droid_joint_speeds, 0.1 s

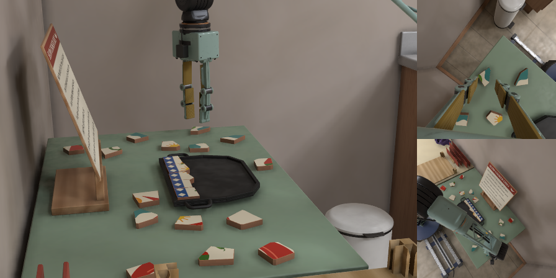R joints 12 52 79 1 50 -94, 924 -192 66, -2 2 -100, -99 15 2, 56. Torso joints 83. Base. Camera -219 1145 539, 61 -74 -30, -77 -63 -1

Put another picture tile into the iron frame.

[0.04, 0.04, -0.06, 0.04, -0.01, -0.11, 0.68, 0.000, 0.000, 0.000, 0.00]
